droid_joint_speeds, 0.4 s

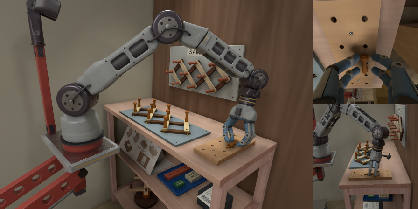R joints 46 47 76 -9 69 57, 707 -475 41, -24 3 -97, -15 -99 0, 28, tips 18 -22 147, 18 22 147, -18 22 147, -18 -23 147. Torso joints 375. Base. Camera 18 -700 371, 69 67 -28, 70 -71 2

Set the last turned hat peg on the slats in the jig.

[-0.15, 0.53, -0.82, -0.41, 1.11, 0.12, 0.78, 0.000, 0.000, 0.000, 0.000, 0.000, 0.000, 0.000, 0.000, 0.000, 0.000, 0.000, 0.000, 0.000, 0.000, 0.000, 0.000]
